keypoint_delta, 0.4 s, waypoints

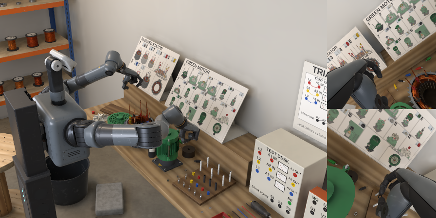R 130 1119 1704, 0 100 -1, 88 1 48, 0, tips 17 34 108, 25 55 109, 6 44 66, -13 42 58. L -174 1003 2076, 0 100 0, -79 0 -62, 28, tips 17 -16 108, 27 -78 109, 6 -44 75, -13 -40 66. Base. Camera 1292, 0 48 88, 100 0 0

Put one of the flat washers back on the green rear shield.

R460457582497500495503500503t501504498i500496498m500500500r500500500 L500500500496500497504500503t500500500i500500500m500500500r500500500 B500500500
